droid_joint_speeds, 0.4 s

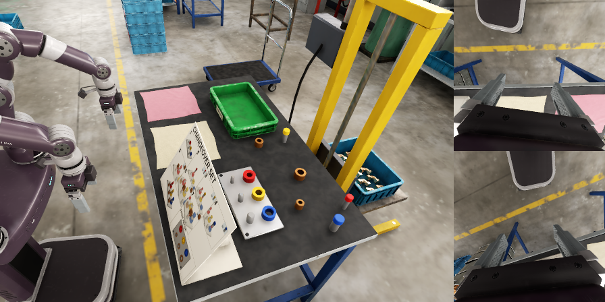R joints -21 -2 13 114 0 55 21, 340 -82 957, 0 0 -100, 0 100 0, 94. L joints 23 2 15 110 0 53 -23, 357 315 941, 0 0 -100, 0 100 0, 94. Torso joints 577. Base. Camera 661 -628 1660, 13 70 -70, 99 -13 5

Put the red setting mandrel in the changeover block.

[0.00, 0.00, 0.01, 0.01, 0.00, -0.02, 0.00, 0.00, 0.00, 0.00, 0.00, 0.01, 0.00, -0.01, 0.00, 0.00, 0.015, 0.000, 0.000, 0.000]
